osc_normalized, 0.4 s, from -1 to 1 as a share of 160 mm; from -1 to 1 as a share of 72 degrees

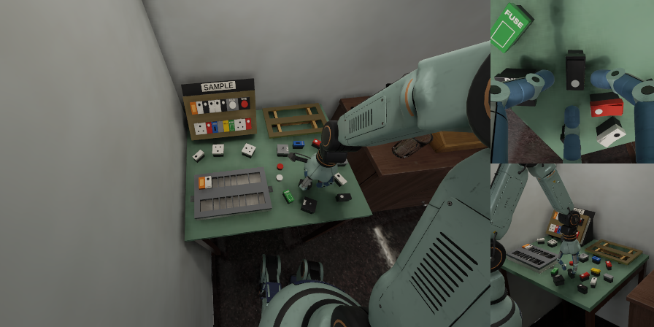R 348 30 55, -1 0 -100, 75 -66 -1, 44, tips 0 -30 147, 26 15 146, -26 15 147. Base. Camera 42 219 666, 49 7 -87, 13 -99 0

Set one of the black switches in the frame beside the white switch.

[0.016, 0.013, -0.048, 0.000, 0.000, 0.000, 0.51, 0.000, 0.029, 0.005, -0.023, -0.011, 0.001, 0.035, -0.020, 0.002, 0.000, 0.000, 0.000]
